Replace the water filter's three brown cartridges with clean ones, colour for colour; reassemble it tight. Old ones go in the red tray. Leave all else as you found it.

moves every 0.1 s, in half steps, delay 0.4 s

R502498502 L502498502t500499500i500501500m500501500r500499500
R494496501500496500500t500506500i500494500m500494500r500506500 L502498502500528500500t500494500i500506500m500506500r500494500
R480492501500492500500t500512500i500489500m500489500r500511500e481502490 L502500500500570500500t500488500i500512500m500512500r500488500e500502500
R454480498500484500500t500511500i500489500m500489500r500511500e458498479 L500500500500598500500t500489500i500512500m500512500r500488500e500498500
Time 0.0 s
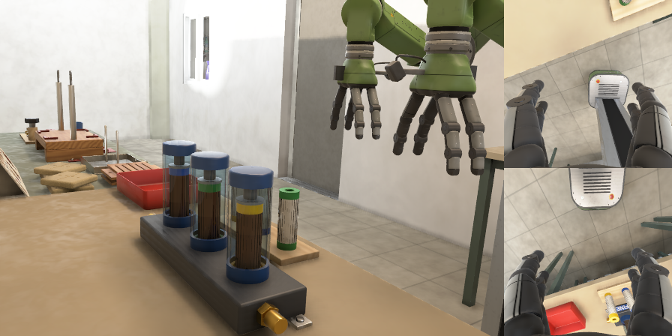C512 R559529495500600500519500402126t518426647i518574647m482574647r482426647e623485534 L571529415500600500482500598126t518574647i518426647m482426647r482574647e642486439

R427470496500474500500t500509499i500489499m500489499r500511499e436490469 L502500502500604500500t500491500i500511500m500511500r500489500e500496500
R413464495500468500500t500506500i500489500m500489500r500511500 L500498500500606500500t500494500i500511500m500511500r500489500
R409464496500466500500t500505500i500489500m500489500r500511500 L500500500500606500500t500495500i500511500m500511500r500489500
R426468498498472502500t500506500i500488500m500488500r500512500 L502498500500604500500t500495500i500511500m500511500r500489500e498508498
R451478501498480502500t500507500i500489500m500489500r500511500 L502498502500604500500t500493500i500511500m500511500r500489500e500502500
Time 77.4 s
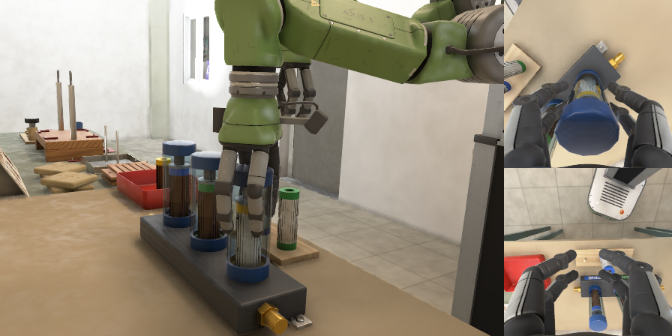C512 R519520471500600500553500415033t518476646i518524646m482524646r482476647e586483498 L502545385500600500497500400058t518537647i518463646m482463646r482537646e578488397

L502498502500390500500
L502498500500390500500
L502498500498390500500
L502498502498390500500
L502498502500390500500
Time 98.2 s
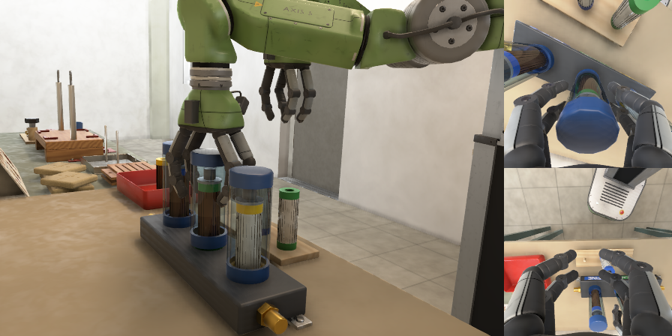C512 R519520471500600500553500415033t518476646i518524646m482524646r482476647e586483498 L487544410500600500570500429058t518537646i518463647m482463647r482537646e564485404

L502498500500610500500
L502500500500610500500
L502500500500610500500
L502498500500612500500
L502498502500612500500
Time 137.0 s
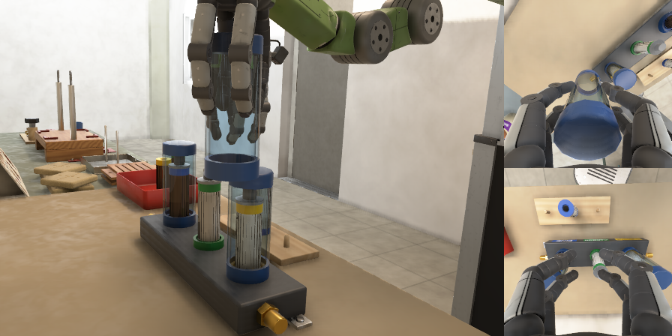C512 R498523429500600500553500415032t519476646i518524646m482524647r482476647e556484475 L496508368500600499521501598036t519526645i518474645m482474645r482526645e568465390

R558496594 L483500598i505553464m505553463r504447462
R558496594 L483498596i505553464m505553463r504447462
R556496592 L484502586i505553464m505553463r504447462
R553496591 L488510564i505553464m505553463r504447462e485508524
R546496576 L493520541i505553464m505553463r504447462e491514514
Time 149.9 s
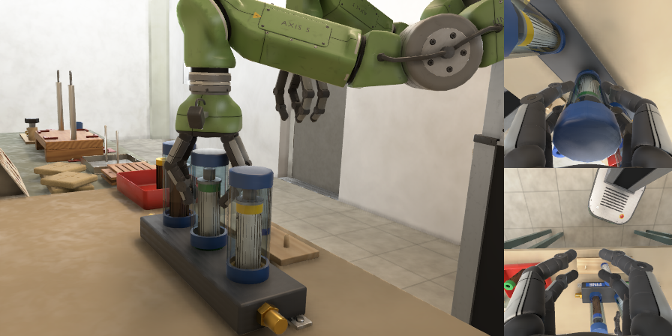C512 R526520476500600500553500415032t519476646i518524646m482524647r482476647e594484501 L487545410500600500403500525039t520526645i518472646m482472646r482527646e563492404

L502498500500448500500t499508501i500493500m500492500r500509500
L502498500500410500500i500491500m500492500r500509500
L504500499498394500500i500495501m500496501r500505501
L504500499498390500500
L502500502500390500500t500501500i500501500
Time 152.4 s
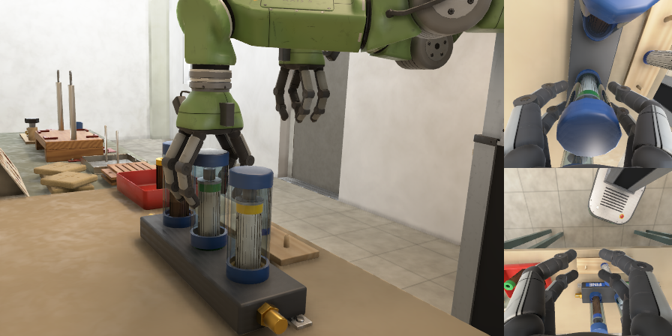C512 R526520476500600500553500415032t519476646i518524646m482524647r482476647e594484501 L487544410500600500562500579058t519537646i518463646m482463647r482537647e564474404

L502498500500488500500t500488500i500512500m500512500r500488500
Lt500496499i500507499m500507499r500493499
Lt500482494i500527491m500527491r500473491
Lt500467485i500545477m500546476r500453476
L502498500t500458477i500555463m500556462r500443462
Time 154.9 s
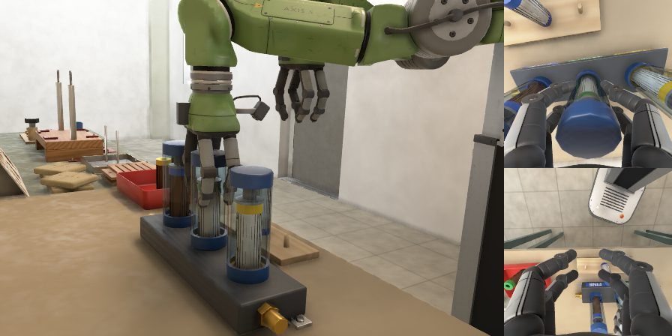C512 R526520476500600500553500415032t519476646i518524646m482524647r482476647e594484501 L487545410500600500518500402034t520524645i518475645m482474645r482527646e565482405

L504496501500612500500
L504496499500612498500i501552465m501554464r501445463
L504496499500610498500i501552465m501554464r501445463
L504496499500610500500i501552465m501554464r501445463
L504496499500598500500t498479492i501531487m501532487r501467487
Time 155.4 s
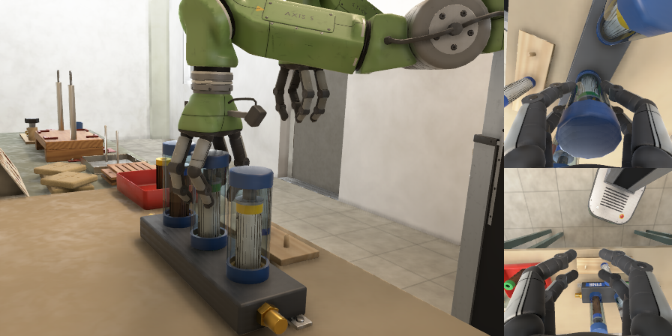C512 R526520476500600500553500415032t519476646i518524646m482524647r482476647e595484501 L487545410500600500424500435034t520525645i518475645m482474645r482527646e565486404

R504498499 L504496499500572500500t500499500i500501500m500501500r500499500
L504496499500546500500t500501500i500499500m500499500r500501500
L504498499500522500500t500501500i500499500m500499500
L502498500t500501500i500499500m500499500r500500499
L502498502500496500500i500499500m500498500r500501500
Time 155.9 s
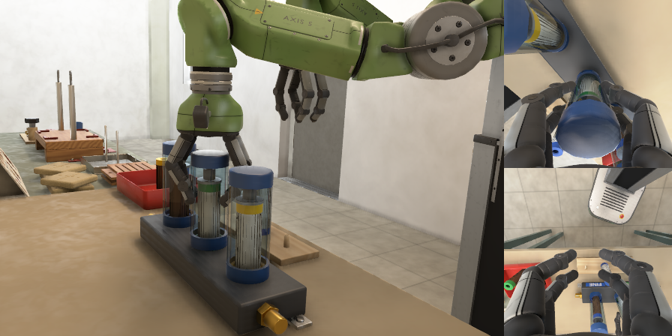C512 R526520476500600500553500415032t519476646i518524646m482524647r482476647e595484501 L487545410500600500402500521036t520526645i518474646m482473646r482528646e564489404

L500498502500468500500t499508500i500491500m500492500r500506500
L500498500500426500500t498510500i500489500m500491500r500507500
L500498500500398500500t498508501m500494501r500505501
L502498500500392500500t499503501i500496501
L502498500498390500500i500500501
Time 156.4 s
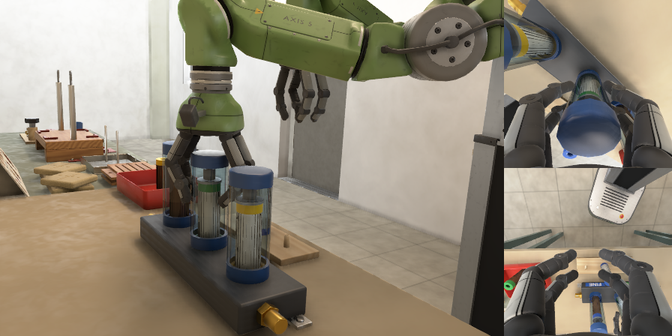C512 R526520476500600500553500415032t519476646i518524646m482524647r482476647e594484501 L487545410500600500402500521044t521530646i518470646m482469646r482532646e564489404

L502500500500390500500
L502498500500390500500
L502498500500388500500
L502498502500390500500
L502498500500390500500
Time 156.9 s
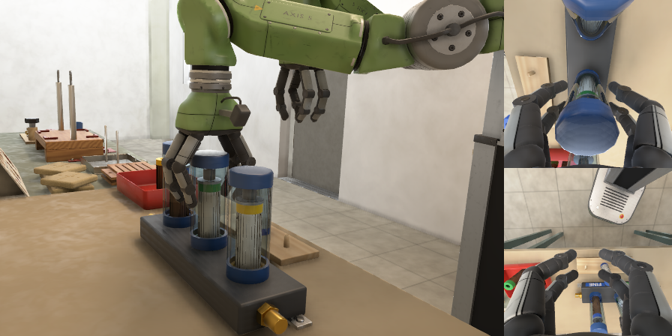C512 R526520476500600500553500415032t519476646i518524646m482524647r482476647e594484501 L487545410500600500430500429059t519537646i518462647m482463647r482538647e564485404

L502498500500390500500
L502498500500390500500
L502498500500390500500
L502498500500388500500
L502498500500388500500
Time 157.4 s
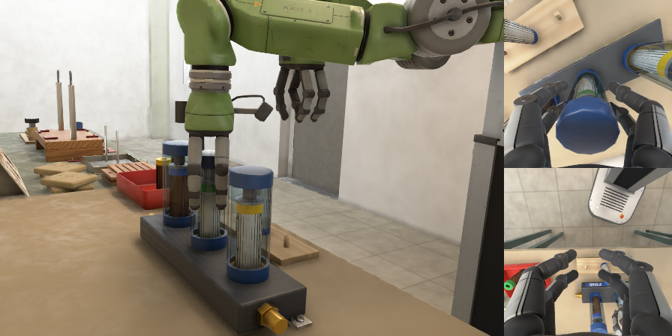C512 R526520476500600500553500415032t519476646i518524646m482524647r482476647e594484501 L487545410500600500527500404059t519537646i518463647m482463647r482538647e564480404

L502498500500390500500
L502498500500390500500
L504498499500390500500
L502498502500390502500
L502498500500390500500
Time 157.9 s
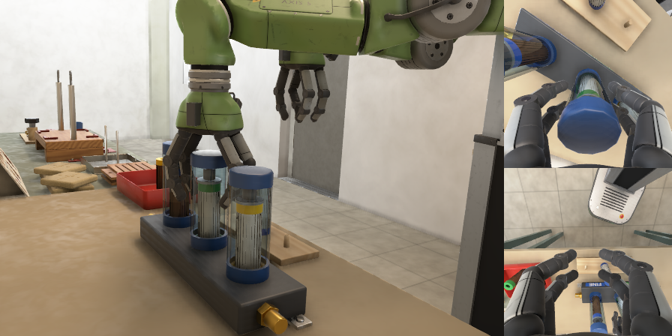C512 R526520476500600500553500415032t519476646i518524646m482524647r482476647e594484501 L487544410500600500597500475059t519537646i518463647m482463647r482538647e563475404

L502498500500390500500
L502498500498388500500
L502498502500404500500
L502498500500434500500
L502498500500462500500t500495500i500506500m500506500r500494500
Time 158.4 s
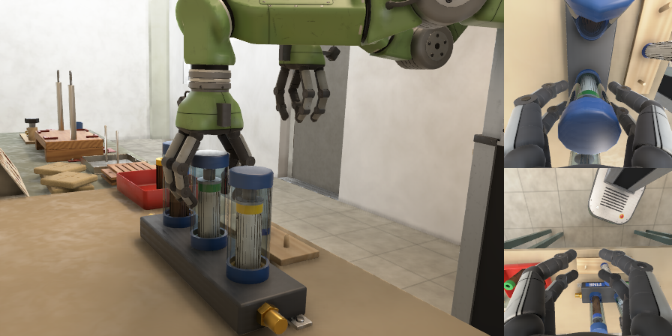C512 R526520476500600500553500415032t519476646i518524646m482524647r482476647e594484501 L487544410500600500570500571059t519537646i518463647m482463647r482537647e563470404

L502498500500482500500t500489500i500511500m500511500r500489500
Lt500488500i500512500m500511500r500488500
Lt500489498i500516496m500517496r500483496
Lt500475490i500536484m500537483r500463483
Lt499463481i500551469m500552468r500448468
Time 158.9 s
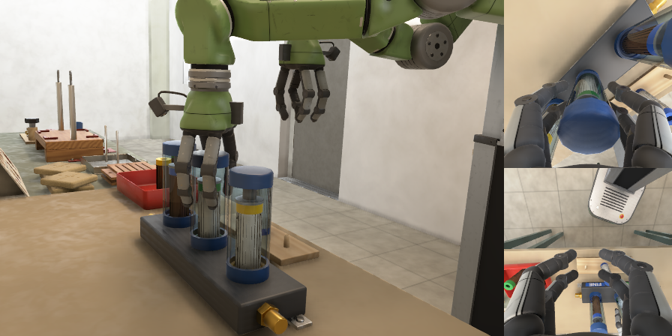C512 R526520476500600500553500415032t519476646i518524646m482524647r482476647e594484501 L487544410500600500521500598050t519533647i518467647m482468647r482533647e563468404

Lt499470486i500543477m500545476r500455476
Lt499472487i500541479m500544477r500456477
L504496499500506502500t499472488e502506500
L502496500500544502500
L502496502500584500500
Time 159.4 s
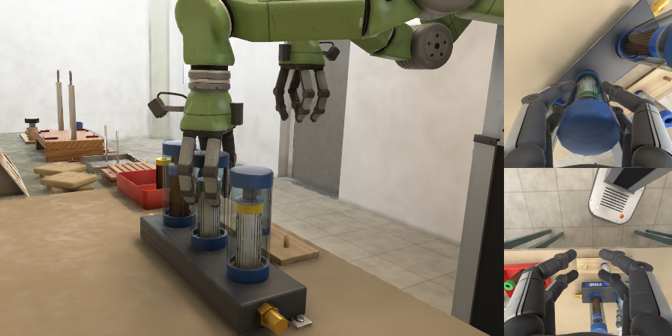C512 R526520476500600500553500415032t519476646i518524646m482524647r482476647e594484501 L487545410501600500521500598035t519525645i518475645m482473646r482528646e563468404

L502496502500602500500t499468485i500546474m500548472r500451472
L504496501500606500500t499465482i500550469m500553467r500447467
L504496501500606502500t499461478i500553463m500556461r500444461
L504496501500606500500
L504496501500606500500
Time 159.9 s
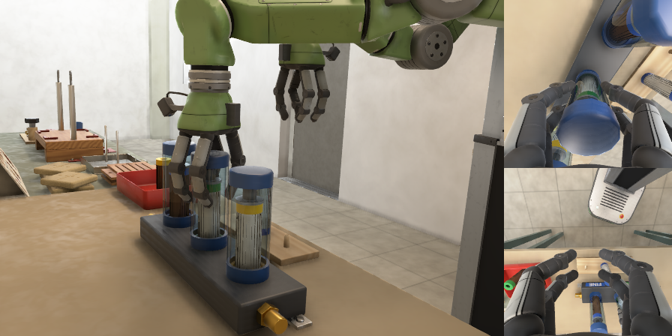C512 R526520476500600500553500415032t519476646i518524646m482524647r482476647e594484501 L487545410501600500567500574035t519525645i518475646m482473646r482528646e563471405

L504496501502606500500t498463479m500556462
L504496501502606500500
L504496501500608500500
L504496499500606500500
L504496499500606500500
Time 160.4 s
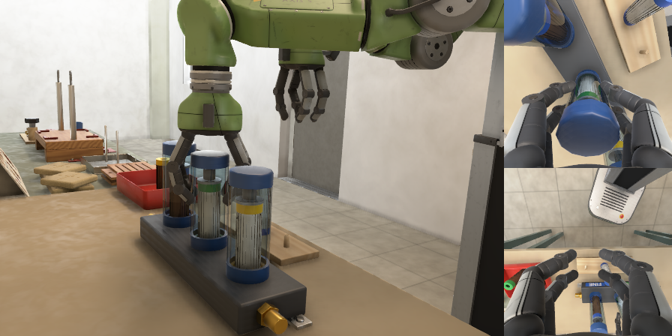C512 R526520476500600500553500415032t519476646i518524646m482524647r482476647e594484501 L487545410500600500599500484033t520524645i518475645m482473646r482527646e564475405

L504496499500606500500
L504496499500606498500
L504496499500606498500
L504496499500608500500
L504496499500606500500
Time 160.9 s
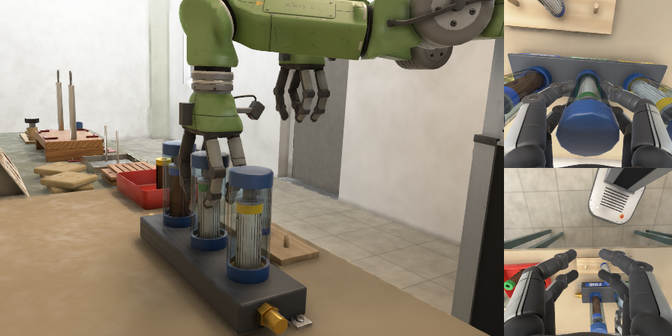C512 R526520476500600500553500415032t519476646i518524646m482524647r482476647e594484501 L488545410499600500539500408034t519524645i518475645m482473646r482527646e565479404

L504496499500606500500
L504496499500606500500
L504496499500606500500
L504496499498606500500
L504496499498602500500
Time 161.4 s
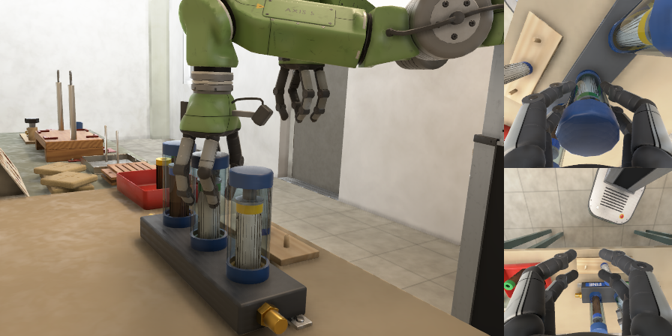C512 R526520476500600500553500415032t519476646i518524646m482524647r482476647e594484501 L488545410500600500443500418034t519524645i518475645m482473646r482527646e565483404

L504496499500584498500
L504496499500566500500
L504496499500548500500
L504496499498536500500
L504496499498524500500
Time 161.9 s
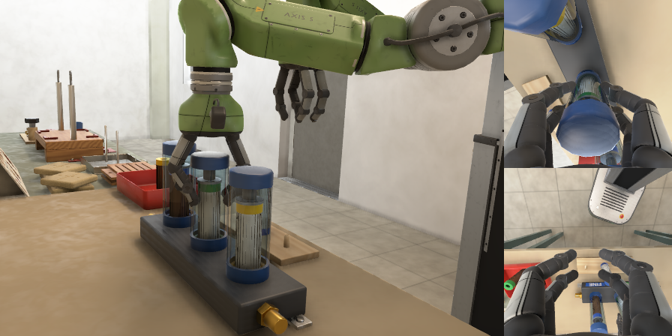C512 R526520476500600500553500415032t519476646i518524646m482524647r482476647e594484501 L487545410500600500400500496033t519524645i518475645m482473646r482528646e564486404

Lt497464481i501552465m501554463
Lt496465481i501551466r501444463
Li501551467m501552465r501446465
Lt496467483i501549469m501551467r501447467
L503496497500522500500i501549469m501551467r501448467
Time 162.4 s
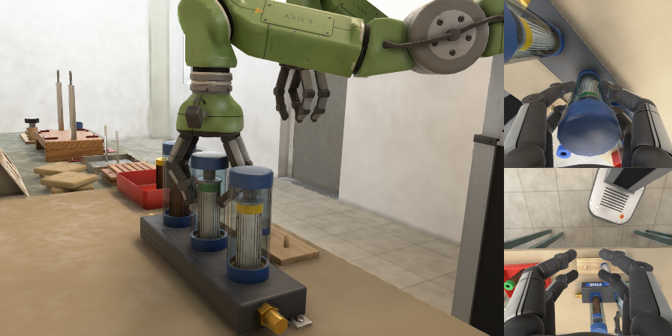C512 R526520476500600500553500415032t519476646i518524646m482524647r482476647e594484501 L487545410500600500402500520032t522523644i518476645m482475646r482528646e564487404

L503496497500534500500t496468484i501549470m501550468r501447467
L504496499498528500500i501548470m501550468r501448468
Lt495471485i501546472m501549470r501449470
Lt495472486i502544474m502547472r502451472
Lt495474487i502543476m502545474r502452474
Lt497479491i502533485m502536483r502462484
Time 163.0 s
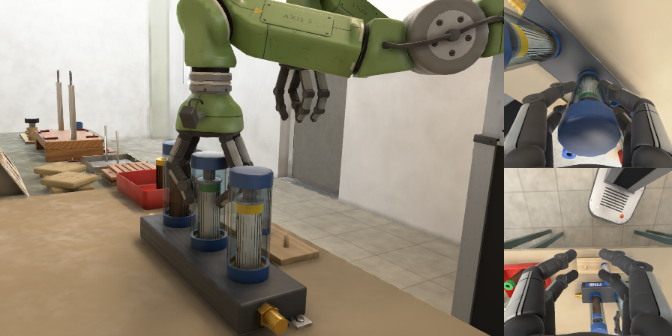C512 R526520476500600500553500415032t519476646i518524646m482524647r482476647e594484501 L487545410500600500404500530030t522522644i518476645m482475646r482528646e564487404

L502496500500510500500t499493498i501512497m501513497r501486497
L502496500500504500500t500501500i500500501m500500501r500500501
Lt499501500i500499500m500499500r500501500
L502496500t499501500i500499500m500498500
L502484502t499502499i500498499m500498499r500500499
L502466502t499506500i500494500m500495500r500503500
L502440502t497513501i500488501m500489500r500510500
L502422502t496513502i500489501m500489500
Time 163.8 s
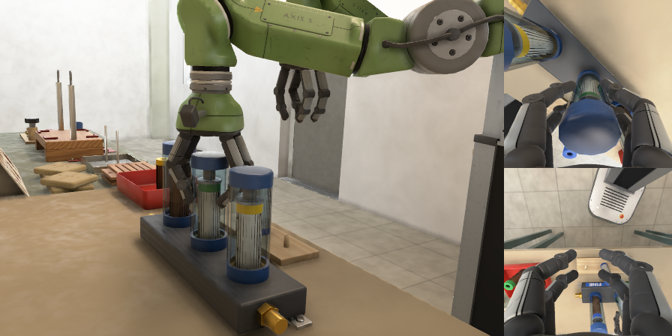C512 R526520476500600500553500415032t519476646i518524646m482524647r482476647e594484501 L488545409501600500404501529034t523524645i518474646m482472647r482532647e564487404

L502418502500500500500t497508501m500493500r500505500
L500426502m500498500r500499500
L492446512500502500500r500498500
L482468529500506500500
L467486555500510500500
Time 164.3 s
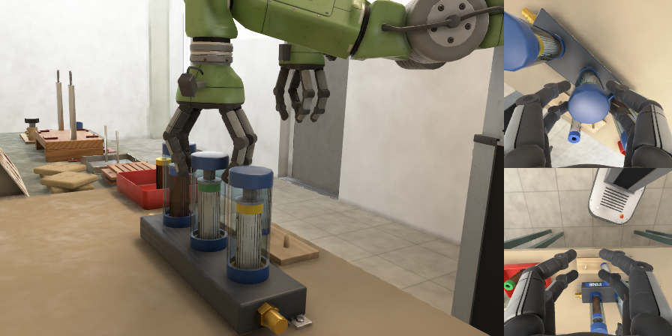C512 R526520476500600500553500415032t519476646i518524646m482524647r482476647e594484501 L488531410500600500405500531059t520538646i518463647m482461647r482540647e563480404

L455498574500514500500
L451502581500516500500
L454502578500514500500
L466500559500512502500
L480498537500508502500
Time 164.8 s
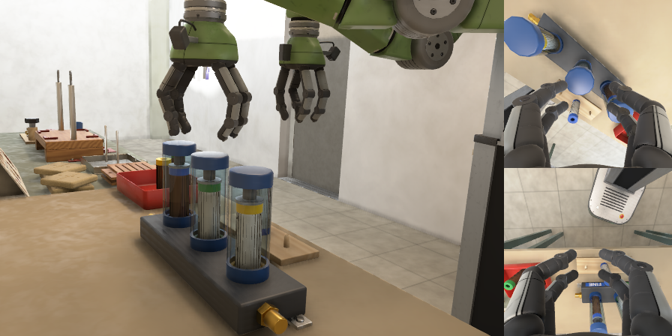C512 R526520476500600500553500415032t519476646i518524646m482524647r482476647e594484501 L482521418500600500407500536061t519539646i518461647m482461647r482539647e555473409

L491498516
hold
hold
L503500497
L504502499
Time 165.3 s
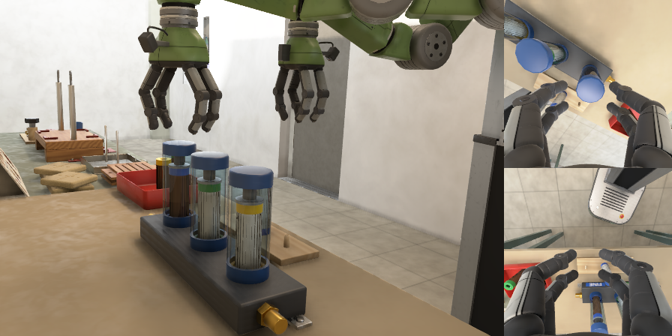C512 R526520477500600500553500415032t519476646i518524646m482524647r482476647e594484501 L472521435501600499411501546061t519539646i518461647m482461647r482539647e546468416

L504516499
L504534499e503510497
L503552497
L503564497t500497500i500503500m500503500r500497500
L504566499t500495500i500505500m500505500r500495500
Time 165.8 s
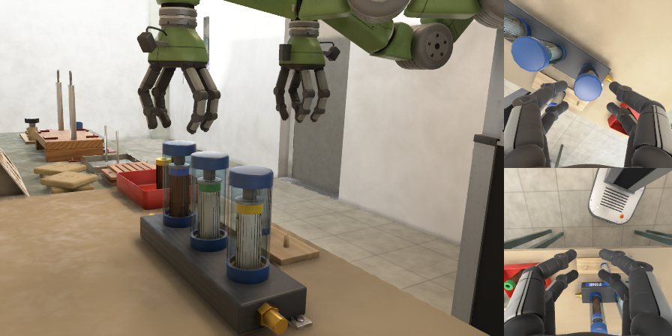C512 R526520476500600500553500415032t519476646i518524646m482524647r482476647e594484501 L472522434500600500411500546061t519539646i518461647m482461647r482539647e546469416

L502560500t500493500i500507500m500507500r500493500
L502548500t500489500i500511500m500511500r500489500
L504538499t500496500i500507499m500507499r500493499
L504520499t500481495i500528491m500528491r500472491
Lt500467485i500546476m500546476r500453476
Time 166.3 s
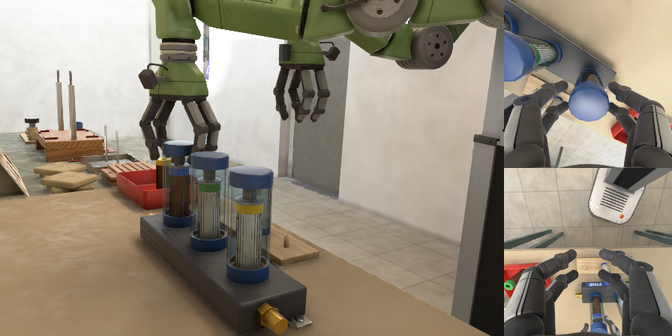C512 R526520476500600500553500415032t519476646i518524646m482524647r482476647e594484501 L472538434501600500411501546055t519535646i518464647m482464647r482536647e547476416

Lt499458476i500555463m500555463r500444462
Lt499459477i500553464m500554464
Li500552465m500553465
L504500499500494500500r500445464
L504500499500484500500t498461479
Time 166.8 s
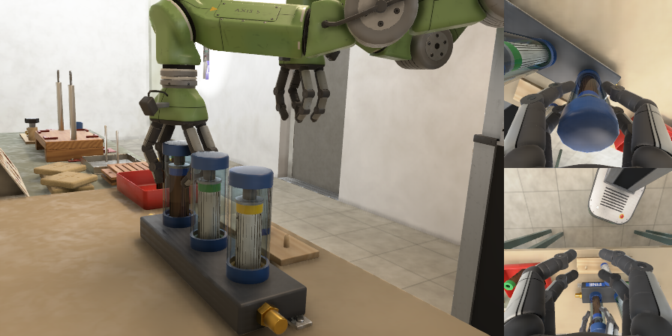C512 R526520476500600500553500415032t519476646i518524646m482524647r482476647e594484501 L472545434500600500411500546036t520526645i518475645m482474645r482528645e547478416

L504500499500468502500
L504500499500448502500
L504500499500422500500
L502500500500402500500
L502498500500396500500
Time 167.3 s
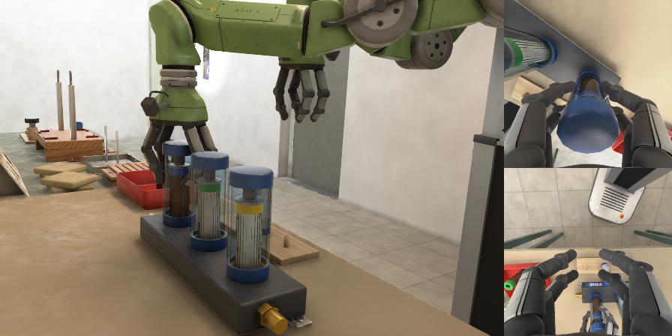C512 R526520476500600500553500415032t519476646i518524646m482524647r482476647e594484501 L472545434500600500407500536034t520525645i518475645m482474645r482527645e547478416

L503498497500394500500
L502500498498394500500
L502498498498394500500
L502498498500396500500e500498500
L502498498500396500500
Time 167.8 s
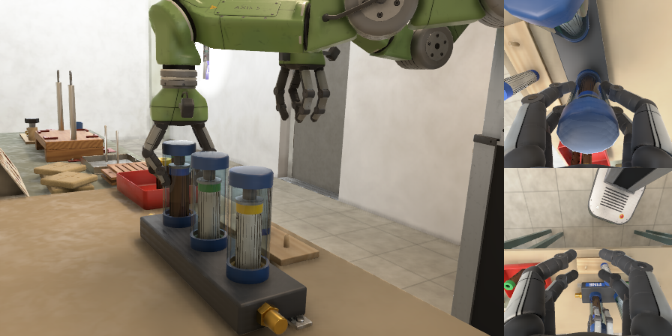C512 R526520476500600500553500415032t519476646i518524646m482524647r482476647e594484501 L472545434501600500412501453034t520525645i518475645m482474645r482527645e547474416

L502498498498396500500e500498500
L502498498498394500500
L503498497500394500500
L503498497500396500500
L503498497498396500500
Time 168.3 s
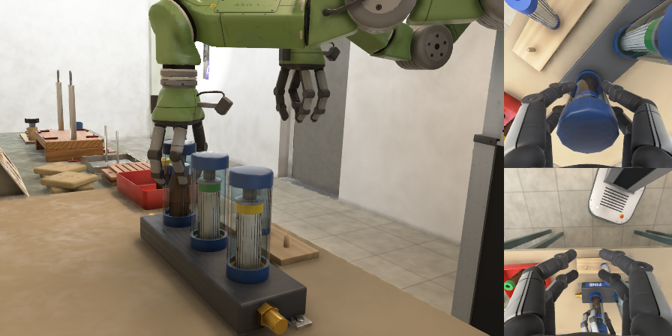C512 R526520476500600500553500415032t519476646i518524646m482524647r482476647e594484501 L472544435500600500491500400034t520525645i518475645m482474645r482527645e547472416

L503498497498396500500
L503498497500396500500
L503498497500396498500
L503498497500396498500
L503500497500396500500
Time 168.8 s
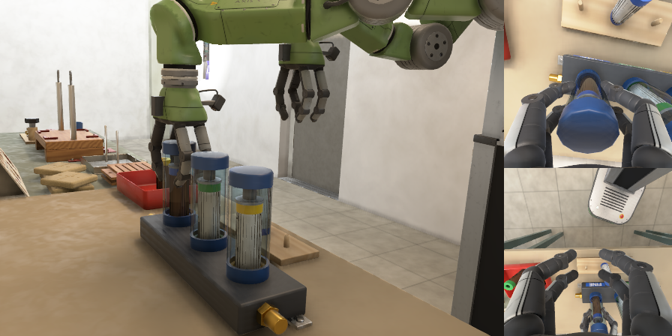C512 R526520477500600500553500415032t519476646i518524646m482524647r482476647e594484501 L472544435499600500578500438034t520525645i518475645m482474645r482527645e547468416

L503498497500394500500
L503498497500396498500
L503498497500396498500i501553464m501554464r501446464
L505498497500400500500t498470486i501543477m501544477r501455477
L505500497500418500500t499489496i500517495m500517495r500483495
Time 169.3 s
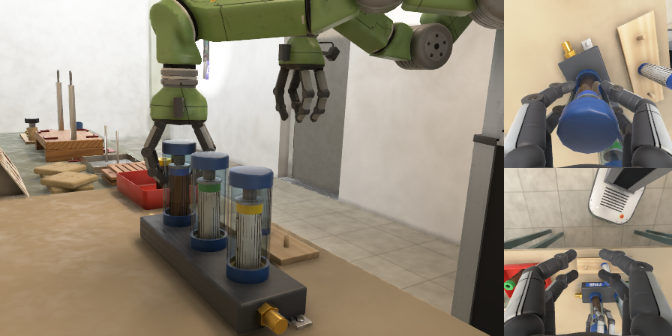C512 R526520477500600500553500415032t519476646i518524646m482524647r482476647e594484501 L472544435500600500595500531034t520525645i518475645m482474645r482527645e546466416

L505500497500440500500t500501500i500500501m500500501r500500501
L505500497502466500500t500501500i500499500m500499500r500501500
Lt500501500i500499500m500499500r500501500
L504502499500502500500t500501500i500499500m500499500r500501500
L504500499500514500500t499505500i500494500m500495500r500504500
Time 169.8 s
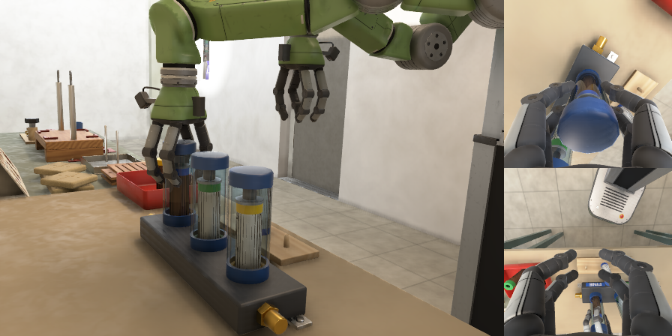C512 R526520477500600500553500415032t519476646i518524646m482524647r482476647e594484501 L472544434500600500542501591038t520527645i518473646m482473646r482528646e546465416

L504500499500552500500t499508501i500491501m500491501r500507501
L503500497500590500500t498508501i500490501
L502498500500608500500t499504501i500495501m500495501
L502498500500612500500
L502498500502610500500i500501500
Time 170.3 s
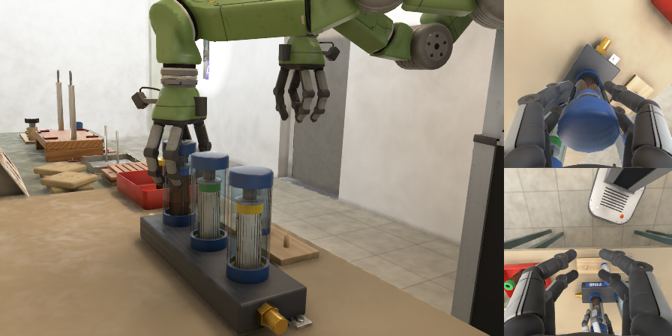C512 R526520476500600500553500415032t519476646i518524646m482524647r482476647e594484501 L472544434500600500553500585049t520533645i518468646m482468646r482533646e546466416

L502500500500610500500
L502498500500610500500
L504500499500610500500
L502498500500610500500
L502500498500610500500
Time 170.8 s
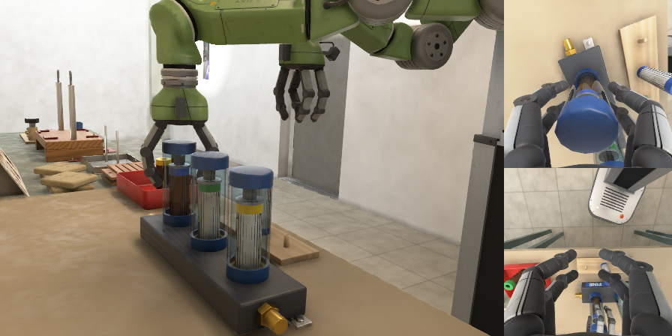C512 R526520476500600500553500415032t519476646i518524646m482524647r482476647e594484501 L472544434500600500600500498058t519537646i518463647m482463647r482537647e547470416

L502498500502610500500
L502500500500612500500
L502498500500610500500
L502498500500610500500
L502498498500610500500
